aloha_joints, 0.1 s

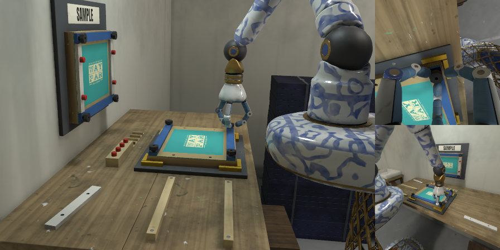R joints 76 40 33 122 -45 30 -145, 316 -283 53, -1 0 -100, -72 69 0, 29, tips 0 -23 132, 20 11 133, -20 11 133. Torso joints 574. Base. Camera 327 920 384, 11 -96 -27, -99 -12 3
[1.320, 0.703, 0.572, 2.131, -0.777, 0.529, -2.539, 0.21, 0.000, -0.023, 0.132, 0.020, 0.011, 0.133, -0.020, 0.011, 0.133, 0.574, 0.000, 0.000, 0.000]

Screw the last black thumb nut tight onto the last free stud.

[1.398, 0.742, 0.665, 2.124, -0.865, 0.580, -2.859, 0.21, 0.000, -0.023, 0.132, 0.020, 0.011, 0.133, -0.019, 0.011, 0.133, 0.574, 0.000, 0.000, 0.000]
